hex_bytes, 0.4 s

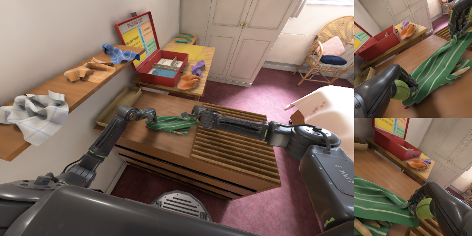R 96 543 457, -17 96 23, 10 -22 97, 0, tips 15 43 122, 21 55 125, 4 55 124, -13 51 122, -27 53 109. L -134 568 444, 20 98 0, -31 6 -95, 0, tips 15 -42 124, 21 -51 126, 4 -50 125, -12 -52 122, -27 -53 109. Base. Head 12 50. Camera 1313, 0 77 64, 100 0 0

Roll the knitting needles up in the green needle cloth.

800800800800800800FF280080080080080080080080080080080080080080080080C7EA8027DB7F17F9C507F39018208037168167FF71080F80072F7FA801733801800800800800800
